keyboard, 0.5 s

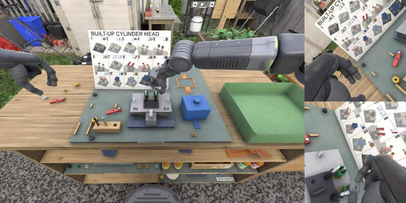R 18 381 421, 2 100 -2, -64 3 77, 10, tips 18 29 107, 18 63 108, 6 45 63, -10 43 56, -22 41 51. L -332 252 296, 0 100 0, -26 0 -97, 28, tips 15 -25 124, 24 -69 125, 7 -68 125, -10 -40 66, -21 -39 59. Base. Head 0 45. Camera 495, 0 73 68, 100 0 0

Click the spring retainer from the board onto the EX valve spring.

R> f12 x10 thumb -1 0 0 index 0 -1 0
